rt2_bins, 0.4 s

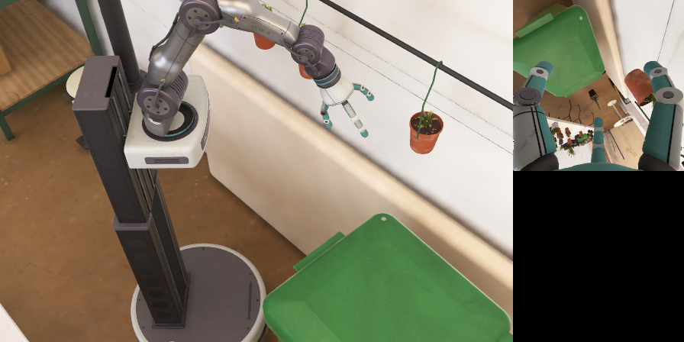R 514 -81 1320, 47 -9 -88, 87 -16 47, 117, tips 0 -65 123, 56 33 123, -56 32 123. Camera 390 -1093 2403, -7 62 -78, 100 4 -6

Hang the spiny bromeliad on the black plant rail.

0 127 128 128 128 128 128 6 128 128 128 128 128 128 128 128 128
